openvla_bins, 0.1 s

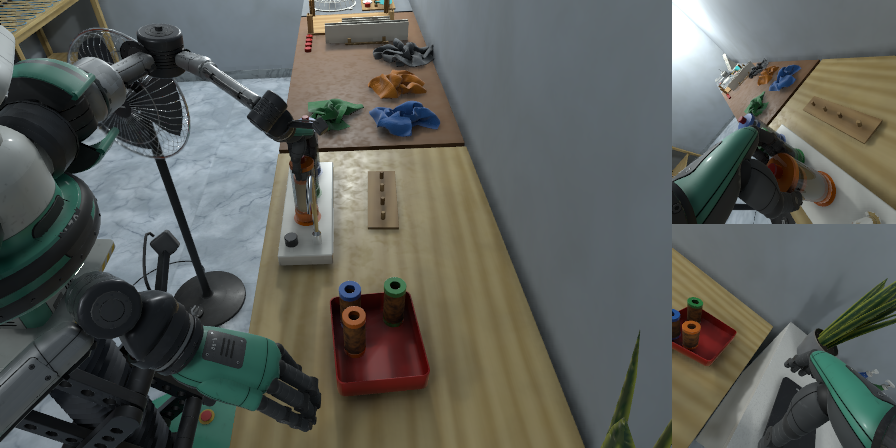R -89 200 538, 4 75 66, 100 -3 -3, 96, tips 15 -12 123, 21 106 124, 4 106 125, -13 107 122, -28 104 102. L -73 -135 1085, 4 74 67, -35 64 -69, 49, tips 15 -12 125, 21 -75 125, 4 -77 125, -12 -71 122, -28 -71 109. Base. Camera 806, -4 -75 -66

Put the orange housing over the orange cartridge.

128 128 128 128 128 128 255 128 128 128 128 128 128 128 128 128 128 128 128 128 128 128 128 125 126 128 128 128 93 128 128 128 128 128 128 128 128 128 128 128 128 128 128 128 128 128 128
